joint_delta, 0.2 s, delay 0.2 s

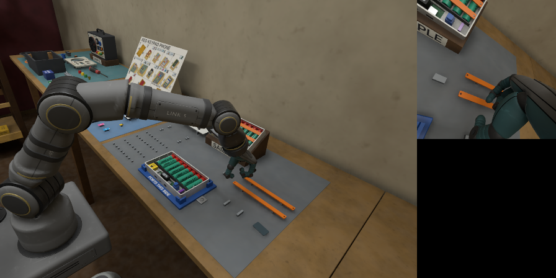R joints 49 25 19 81 -5 50 -7, 493 -269 60, -18 8 -98, 90 -39 -20, 16, tips 14 19 90, 14 57 91, 5 37 62. Torso joints 417. Base. Camera 51 -585 508, 60 61 -52, 73 -68 6

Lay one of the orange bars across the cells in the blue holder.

R635648614375611478124494t500505499i501496499m500500499 B500500500
